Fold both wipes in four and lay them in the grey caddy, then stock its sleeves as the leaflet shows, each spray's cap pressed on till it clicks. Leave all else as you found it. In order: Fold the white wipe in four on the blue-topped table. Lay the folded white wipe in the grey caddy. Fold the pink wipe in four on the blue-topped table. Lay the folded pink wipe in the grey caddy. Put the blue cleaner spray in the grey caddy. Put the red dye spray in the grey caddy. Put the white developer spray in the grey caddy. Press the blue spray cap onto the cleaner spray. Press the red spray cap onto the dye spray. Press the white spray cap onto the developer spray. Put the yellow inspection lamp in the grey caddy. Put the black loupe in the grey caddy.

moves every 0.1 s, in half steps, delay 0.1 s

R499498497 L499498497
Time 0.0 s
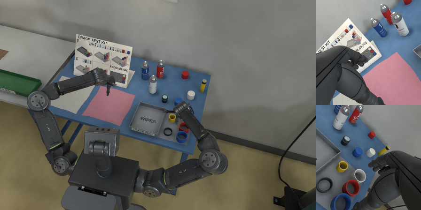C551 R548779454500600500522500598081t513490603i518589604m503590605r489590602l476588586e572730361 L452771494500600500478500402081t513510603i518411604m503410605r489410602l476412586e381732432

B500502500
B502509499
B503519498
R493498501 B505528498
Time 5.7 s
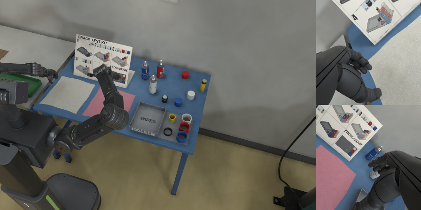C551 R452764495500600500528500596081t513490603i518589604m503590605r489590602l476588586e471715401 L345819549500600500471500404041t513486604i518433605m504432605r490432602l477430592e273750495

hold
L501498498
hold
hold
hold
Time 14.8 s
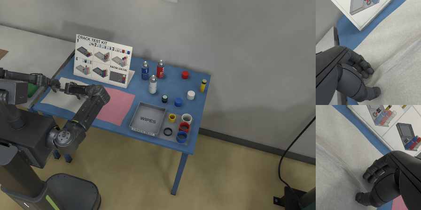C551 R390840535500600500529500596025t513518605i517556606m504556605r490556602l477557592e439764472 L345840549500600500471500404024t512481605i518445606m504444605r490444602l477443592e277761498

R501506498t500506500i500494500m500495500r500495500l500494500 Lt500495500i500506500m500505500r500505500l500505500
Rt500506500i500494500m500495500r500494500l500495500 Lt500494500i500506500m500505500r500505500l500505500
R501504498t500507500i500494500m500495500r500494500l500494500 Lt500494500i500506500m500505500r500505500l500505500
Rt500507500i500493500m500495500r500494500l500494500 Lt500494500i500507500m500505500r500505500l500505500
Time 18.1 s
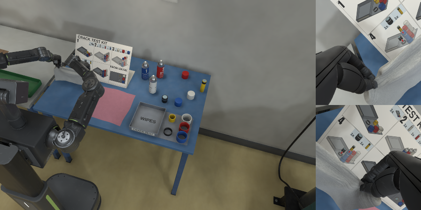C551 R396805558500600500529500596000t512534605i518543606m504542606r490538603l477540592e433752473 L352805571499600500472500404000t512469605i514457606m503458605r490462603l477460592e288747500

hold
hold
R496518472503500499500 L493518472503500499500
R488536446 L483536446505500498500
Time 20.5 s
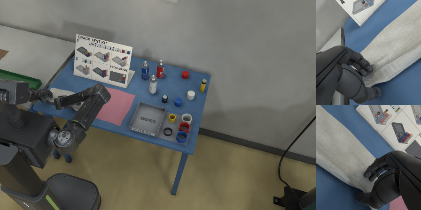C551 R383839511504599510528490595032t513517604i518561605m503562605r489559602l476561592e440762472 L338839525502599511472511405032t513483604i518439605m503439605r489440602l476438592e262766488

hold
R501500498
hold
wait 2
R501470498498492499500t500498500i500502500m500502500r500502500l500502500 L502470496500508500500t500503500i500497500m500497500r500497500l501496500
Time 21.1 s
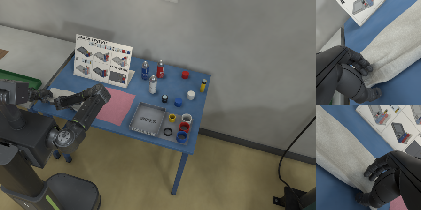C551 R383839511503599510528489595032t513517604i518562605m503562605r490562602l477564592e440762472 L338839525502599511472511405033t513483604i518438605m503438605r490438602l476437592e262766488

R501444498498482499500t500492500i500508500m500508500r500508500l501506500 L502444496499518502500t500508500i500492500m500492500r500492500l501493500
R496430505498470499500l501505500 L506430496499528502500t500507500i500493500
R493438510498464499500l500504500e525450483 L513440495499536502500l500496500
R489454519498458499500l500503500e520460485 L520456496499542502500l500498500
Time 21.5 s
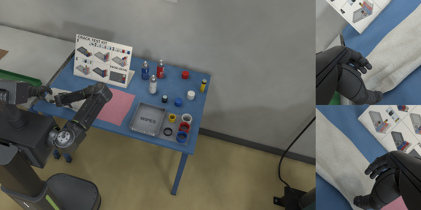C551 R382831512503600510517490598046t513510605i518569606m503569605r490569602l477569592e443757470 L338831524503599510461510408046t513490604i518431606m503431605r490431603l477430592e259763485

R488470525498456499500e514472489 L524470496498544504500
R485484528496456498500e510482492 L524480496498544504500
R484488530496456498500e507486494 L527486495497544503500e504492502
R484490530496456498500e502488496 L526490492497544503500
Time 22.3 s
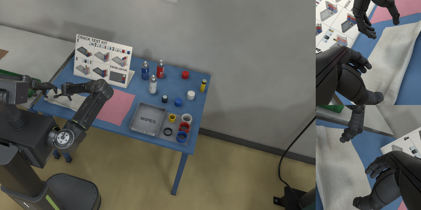C551 R377825522501600506465495594048t513509604i518570605m503570605r490570602l477572592e446748467 L346825523503600505420506441048t513491604i518431605m503430605r490430602l477429592e259757485

R482488529498454499500e484492506 L527490495498544504500e520492518
R484490530498456499500e488508508 L527492495498544504500e522500519
R484488530498456499500e493526510 L528490493498546504500
R484490530498456499500e494542513 L528490493498544504500
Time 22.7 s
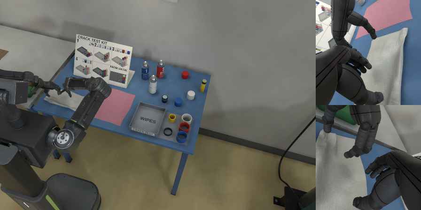C551 R373823528500600504441497581048t513509604i518570605m503570605r490570602l477572592e443746468 L351823522502600503407504464048t513491604i518431605m503430605r490430602l477429592e262756487

R484492530498454499500 L528492491499544502500
R482492529498454499500 L528490493499544502500
R482492529498454499500 L528490493499546502500
R483490527498456499500 L528490493498546504500
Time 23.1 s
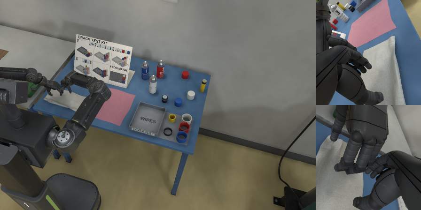C551 R370822533500600502422499563048t513509604i518570605m503570605r490570602l477572592e442754470 L355822521502600502401502489048t513491604i518431605m503430605r490430602l477429592e266756491

R483490527498456499500 L528492493498544504500
R485492524498460499500 L525492494497540503500
R487494518498466499500 L520492494497532501500
R493496510 L513494495500520500500
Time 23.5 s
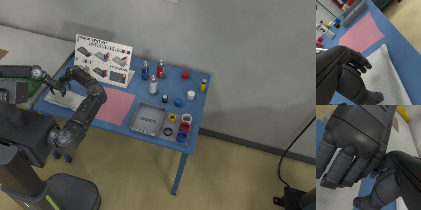C551 R367821538500600500409500541048t513509604i518570605m503570605r490570602l477572592e436764473 L360821521500600500401500515048t513491604i518431605m503430605r490430602l477429592e272758495

R498496504500490500500
hold
L502498496500500500500
hold
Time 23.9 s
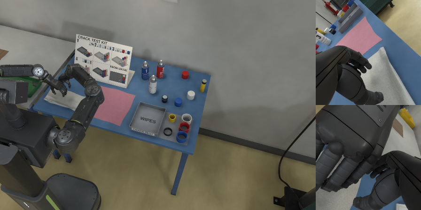C551 R366820540500600499406500535048t513509604i518570605m503570605r490570602l477572592e432767474 L361820520500600500402500521048t513491604i518431605m503430605r490430602l477429592e274759496

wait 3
L502500496
L500500496
hold
hold
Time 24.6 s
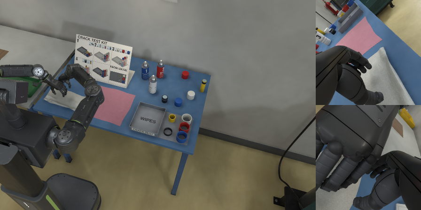C551 R366820540500600500406500535048t513509604i518570605m503570605r490570602l477572592e432766474 L361820520500600500402500521048t513491604i518431605m503430605r490430602l477429592e274759496

hold
R500530491502502501500 L499530493500502500500e507506503
R498562486e501528498 L496560489
R498580486500504500500 L497578488499504502500
R499574488 L496574489
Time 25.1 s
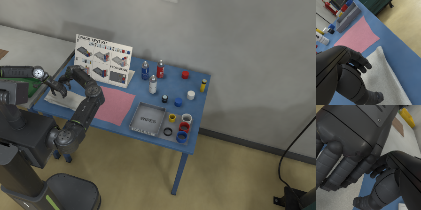C551 R366825539500600500406500535048t513509604i518570605m503570605r490570602l477572592e433769474 L360825519500600500402500522048t513491604i518431605m503430605r490430602l477429592e274760496

R498568490 L497568492
R499560493 L498560495
R500538496 L502538496
R502518496 L502518496
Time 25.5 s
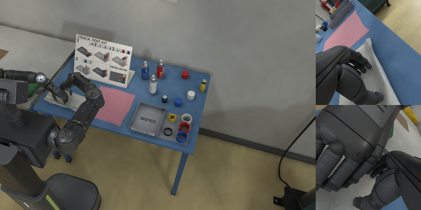C551 R366837538500600499407500537048t513509604i518570605m503570605r490570602l477572592e432775474 L360837519500600499403500523048t513491604i518431605m503430605r490430602l477429592e276765497

hold
hold
hold
R501500498 L501500498
R501502498 L501502498
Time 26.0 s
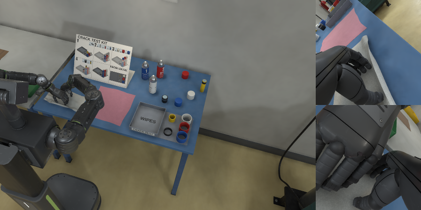C551 R366840537500600500407500537048t513509604i518570605m503570605r490570602l477572592e431777474 L360840518500600500403500523048t513491604i518431605m503430605r490430602l477429592e276767498

R501504498 L501504498
R502504496 L501504498
R502506496t500506500i500495500m500495500r500495500l500495500 Lt500494500i500505500m500505500r500505500l500505500
L501504498
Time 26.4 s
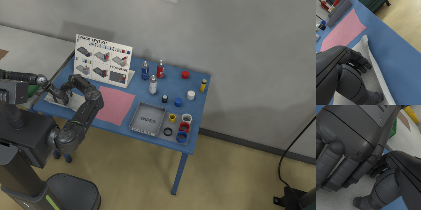C551 R366840537500600500407500537048t513509604i518569605m503569605r490570602l477572592e431777474 L360840518500600500403500523048t513491604i518431605m503430605r490430602l477429592e276767498

R501504498i500495500r500495500l500495500 Li500505500r500505500l500504500
Rt500505500i500495500m500495500r500495500l500495500 L501506498t500496500i500505500m500504500r500506500l500504500
Ri500495500r500495500l500495500 Lt500496500i500505500m500504500l500505500
Rt500504500i500495500m500496500r500494500l500495500 L499504497t500496500i500505500m500504500r500506500
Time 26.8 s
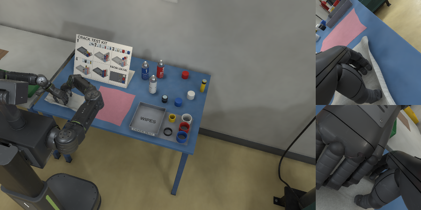C551 R366840537500600500407500537038t513514605i518565606m503564605r490564602l477565592e431777474 L360840518500600500403500523038t513486604i518435605m503435605r490436603l477434592e276767498

Rt500504500i500494500m500496500r500494500l500495500 Lt500496500i500505500m500504500r500506500l500505500
R503506497t500505500i500494500m500496500r500494500l500495500 Lt500496500i500505500m500504500r500506500l500505500
Rt500505500i500494500m500496500r500494500l500495500 Lt500496500i500506500m500504500r500506500l500505500
R503504497t500505500i500494500m500496501r500494500l500495500 Lt500495500i500506500m500504500r500506500l500505500
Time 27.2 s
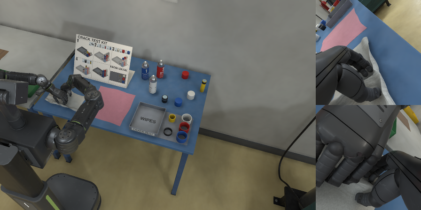C551 R365840538500600500407500537029t513517605i518559606m503559605r490556602l477558592e431777474 L360840518500600500403500523030t513482604i518439605m503440605r490444603l477441592e276767498

Rt500505500i500494500m500496501r500494500l500495500 Lt500495500i500506500m500504500r500506500l500505500
Rt500506500i500494500m500495500r500494500l500495500 Lt500495500i500506500m500504500r500506499l500505500
Rt499506500i500494500m500495500r500494500l500495500 Lt500495500i500506500m500504500r500506499l500505500
Rt499506500i500493500m500495500r500494500l500495500 Lt500495500i500506500m500504501r500506500l500505500
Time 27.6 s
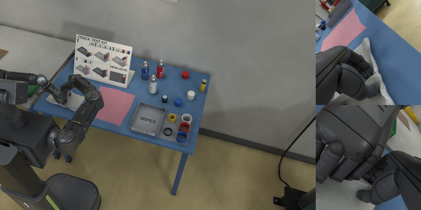C551 R366840537500600500407500537018t513523605i518552606m504554605r490549603l477552592e431777474 L360840518500600500403500523020t512478605i518445606m503445605r490451602l477447592e276767498

Rt499507500i500493500m500495500r500494499l500495500 Lt500494500i500507500m500504501r500505500l500505500
Rt499507499i500492499m500495500r500494499l500495500 Lt500494500i500507500m500505500r500505500l500506500
Rt499507499i500492498m500495500r500495500l500495500 Lt500493500i500507500m500506500r500506500l500506500
Rt499507500i500493498m500495500l500495500 Lt500493500i500508499m500506500l501506500
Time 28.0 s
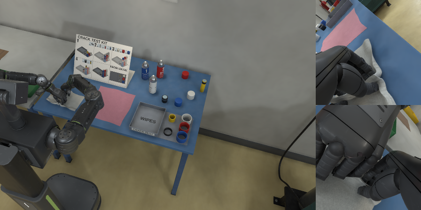C551 R366840537500600500407500537005t514529605i518545606m504548606r490541602l477546592e431777474 L360840518500600500403500523009t512473605i518452606m503451606r489457603l476454592e276767498

Rt499504500m500495500l500495500 Lt501491499i500504499m500506500l501505500
Rt499501499i499498499m500494500 Lt501496499i500501499m500506500
R501506498t499503498i499496498m500495499 L499506497t501492498i500503499m500502499
Rt499512497i499493498m500498499 L498504499500500500500t501485496i500507497m500503498
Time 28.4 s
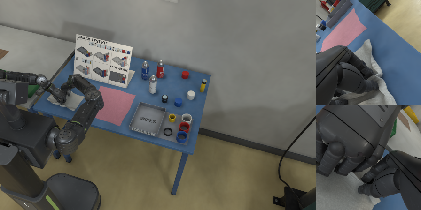C551 R366840537500600500407500537001t514530606i518544606m503543606r489539603l476540592e431777474 L360839518500600500403500523003t512472606i518457606m503456606r489460603l477460592e276767498

Rt500519495i499492497m500499498 Lt502479493i499510496m500504497
Rt501523493i499490496m500497498 L499504497t502476492i499510496
Lt503477492
R501504498 Lm501504498
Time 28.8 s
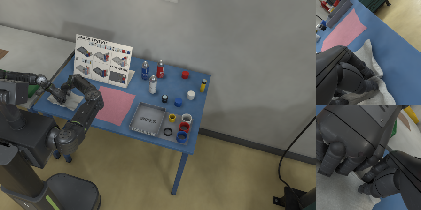C551 R366840537500600500407500537000t514532606i519545606m503543606r489539603l477539592e431777474 L360840518500600500403500523001t512471606i519459605m503457605r489461603l477461592e276767497

Ri498487495m501495497 L499506497
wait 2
R501474498t500521492 L500474496
R501440498 L500442496
R501404498 L499406497e486454491
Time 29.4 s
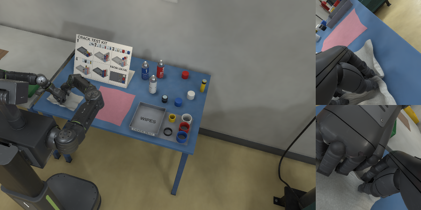C551 R366838538500600500407500537000t515532606i520545606m503543606r489539603l477539592e431777474 L360838518500600500403500523000t512471606i519460605m503457605r489461603l477461592e276767497

R503386495 L501386494
R503376495e513432500 L501378494
R503378495e508434497 L503380495
R502392496e501440498 L501394498
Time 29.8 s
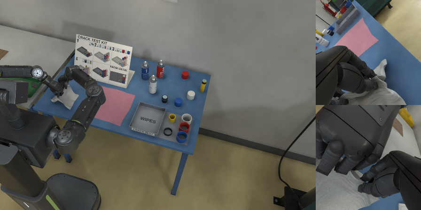C551 R366819537500600500407500537000t515532606i520545606m503543606r489539603l477539592e434767474 L360819518500600500403500523000t512471606i519460605m503457605r489461603l477461592e273758495

R502414496 L501414498
R501444498 L501446498
L502474496
hold
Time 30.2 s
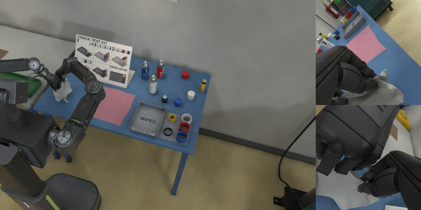C551 R366805537500600500407500537000t515532606i520545606m503544606r489539603l477539592e435757473 L359805518500600500403500523000t512471606i519460605m503457605r489461603l477461592e271752494

hold
hold
hold
hold
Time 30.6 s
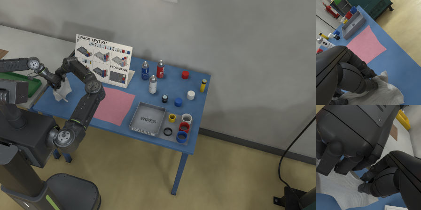C551 R366805537500600500407500537000t515532606i520545606m503544606r489539603l477539592e435757473 L360805518500600500403500523000t512471606i519460605m503457605r489461603l477461592e271752494

hold
hold
B500499500
B500493500
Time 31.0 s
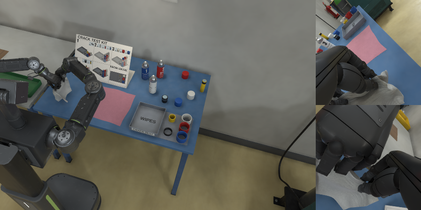C551 R366805537500600500407500537000t515532606i520545606m503544606r489539603l477539592e435757473 L360805518500600500403500523000t512471606i519460605m503457605r489461603l477461592e271752494

B500482500
B501469500
B501458499
B501449499
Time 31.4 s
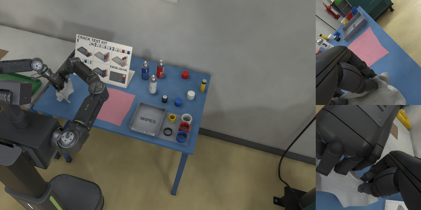C551 R373805535501600500407501537000t515532606i520545606m503544606r489539603l477539592e441757471 L367805516500600500403500523000t512471606i519460605m503457605r489461603l477461592e278752492

B501441499
B501435499
B501432499
B501431499
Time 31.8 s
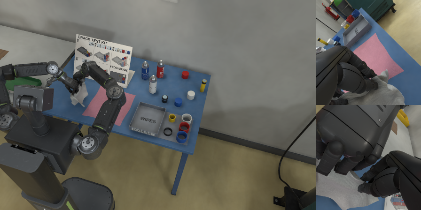C551 R398805529500600500407500537000t515532606i520545606m503544606r489539603l477539592e464757465 L392805510500600500403500524000t512471606i519460605m503457605r489461603l477461592e301752486

B501431499
B501433499
B501438499
B501446499
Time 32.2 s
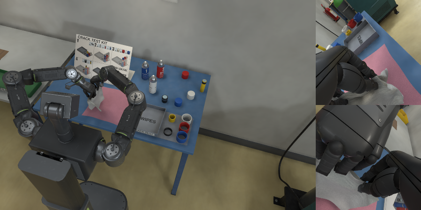C551 R426805521500600500407500537000t515532606i520545606m503544606r489539603l477539592e491757458 L420805502500600500403500524000t512471606i519460605m503457605r489461603l477461592e328752479

B501455499
B501465500
B500476500
B500488500
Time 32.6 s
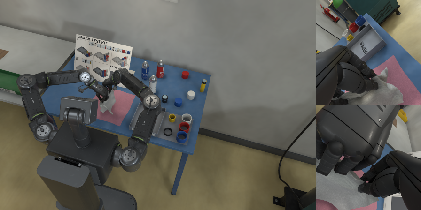C551 R444805516500600500407500537000t515532606i520545606m503544606r489539603l477539592e510757452 L437805497500600500403500524000t512471606i519460605m503457605r489461603l477461592e347752474

hold
hold
hold
hold
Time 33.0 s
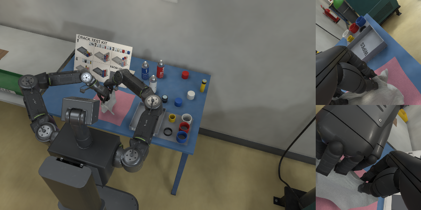C551 R444805516500600500407500537000t515532606i520545606m503544606r489539603l477539592e513757451 L438805497500600500403500524000t512471606i519460605m503457605r489461603l477461592e350752473

hold
hold
hold
hold
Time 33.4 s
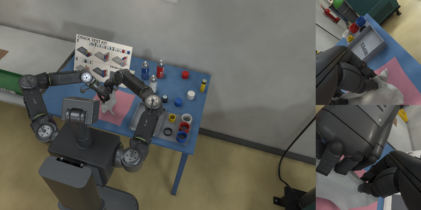C551 R445805516500600500407500537000t515532606i520545606m503544606r489539603l477539592e513757451 L438805497500600500403500524000t512471606i519460605m503457605r489461603l477461592e350752473

hold
hold
hold
hold
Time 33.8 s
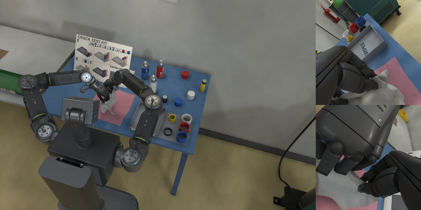C551 R444805516500600500407500537000t515532606i520545606m503544606r489539603l477539592e513757451 L438805497500600500403500524000t512471606i519460605m503457605r489461603l477461592e350752473

hold
hold
hold
hold
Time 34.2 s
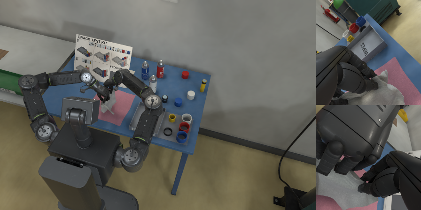C551 R444805516500600500407500537000t515532606i520545606m503544606r489539603l477539592e513757451 L438805497500600500403500524000t512471606i519460605m503457605r489461603l477461592e350752473

hold
hold
R532514488 L532514488
R562530480500498500500 L562530480500498500500
